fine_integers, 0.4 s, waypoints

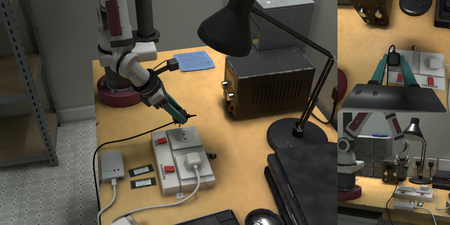R 283 144 101, -12 55 -83, 99 4 -11, 35. Camera 1109 -11 774, -78 12 -62, 18 98 -4
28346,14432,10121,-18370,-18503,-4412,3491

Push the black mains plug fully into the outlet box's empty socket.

30900,14784,9638,-17987,-17958,-6817,0
